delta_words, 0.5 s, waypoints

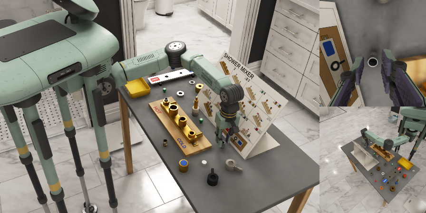R 270 977 948, 0 100 0, -97 0 -26, 29. Base. Camera 1022, 0 64 77, 100 0 0

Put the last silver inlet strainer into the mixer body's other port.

R down 4 near 1 tipaway 0 close 16
